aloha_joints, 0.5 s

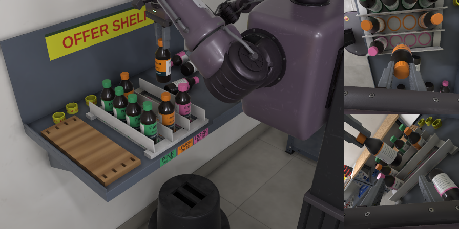R joints 92 65 -108 95 -24 52 -80, 516 -148 177, 1 92 -38, 72 -27 -64, 64. L joints 130 5 -119 83 -71 42 64, 507 5 255, 0 0 -100, 98 -17 0, 26. Torso joints 770. Base. Camera -313 784 743, 59 -58 -56, -71 -70 -2
[2.264, 0.084, -2.070, 1.441, -1.247, 0.733, 1.125, 0.24, 1.603, 1.135, -1.883, 1.666, -0.416, 0.907, -1.397, 0.58, 0.770, 0.000, 0.000, 0.000]

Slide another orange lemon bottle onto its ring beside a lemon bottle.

[2.263, 0.161, -2.119, 1.426, -1.268, 0.724, 1.935, 0.15, 1.814, 0.948, -1.927, 1.444, -0.957, 0.787, -0.832, 0.53, 0.769, 0.000, 0.000, 0.000]
